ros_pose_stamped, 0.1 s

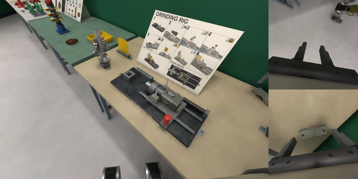R 370 -668 58, 1 0 -100, 100 2 1, 110. L 360 410 259, 0 0 -100, -98 -18 0, 40. Base. Head -5 50. Camera 117 -7 440, 64 -6 -77, -9 -100 0
right_pose: {position: {x: 0.3699, y: -0.6676, z: 0.0579}, orientation: {x: 0.700, y: 0.714, z: 0.005, w: 0.004}}
right_gripper: {position: 0.1099}
left_pose: {position: {x: 0.3596, y: 0.4101, z: 0.2593}, orientation: {x: 0.767, y: -0.642, z: 0.001, w: 0.002}}
left_gripper: {position: 0.0402}
base: {forward: 0.0000, left: 0.0000, turn_left: 0.000}
head: {pan: -0.093, tilt: 0.872}

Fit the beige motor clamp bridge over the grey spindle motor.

right_pose: {position: {x: 0.3709, y: -0.6682, z: 0.0458}, orientation: {x: 0.697, y: 0.717, z: 0.002, w: 0.001}}
left_pose: {position: {x: 0.3595, y: 0.4100, z: 0.2593}, orientation: {x: 0.767, y: -0.642, z: 0.001, w: 0.002}}
head: {pan: -0.090, tilt: 0.872}
